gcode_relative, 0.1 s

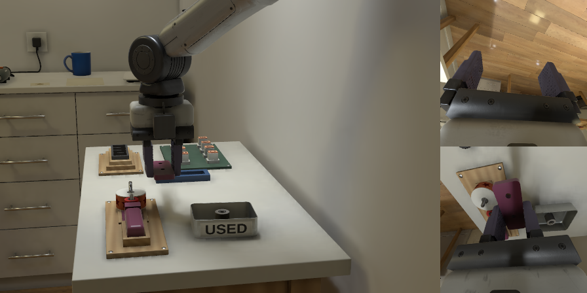R 335 -458 80, 0 0 -100, -14 -99 0, 31. L 444 -68 212, 0 0 -100, 0 100 0, 94. Camera -576 -236 344, 92 -32 -24, -33 -94 1

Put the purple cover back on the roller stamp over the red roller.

T1 G91 G1 X-2.2 Y6.3 Z-1.6 A0.0 B0.0 C0.0 S21.6
